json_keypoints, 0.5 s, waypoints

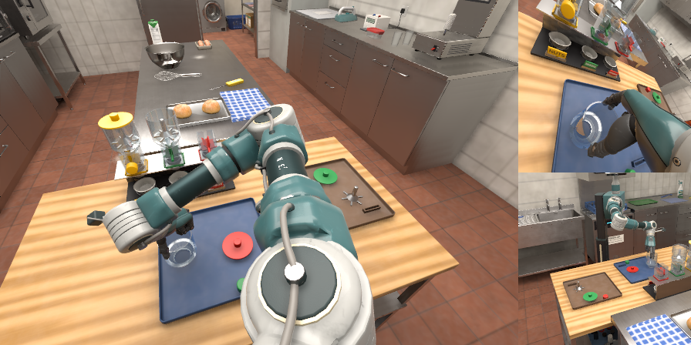R 407 -354 114, -1 1 -100, 12 -99 -1, 84, tips 15 -2 125, 24 98 127, 6 96 125, -10 40 63, -21 40 57. Base. Head -71 42. Camera 79 -84 674, 24 -70 -67, -95 -32 0
{"arm": {"points": [407.4, -355.0, 233.9, 400.2, -302.6, 114.4, 413.1, -405.3, 113.4], "thumb": [15.2, -1.9, 125.2], "index": [23.6, 97.6, 126.5], "middle": [5.8, 95.6, 125.1], "ring": [-9.8, 40.1, 63.2], "little": [-20.9, 39.6, 56.9]}, "base": [0.0, 0.0, 0.000], "head": [-1.242, 0.732]}

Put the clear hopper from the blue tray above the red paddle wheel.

{"arm": {"points": [417.6, -387.0, 287.6, 411.5, -341.9, 168.1, 422.6, -429.7, 167.2], "thumb": [15.2, 17.1, 126.2], "index": [23.4, 92.1, 127.4], "middle": [5.8, 81.0, 124.2], "ring": [-9.7, 40.0, 58.4], "little": [-20.9, 39.6, 54.1]}, "base": [0.3, 0.1, 0.000], "head": [-1.240, 0.732]}
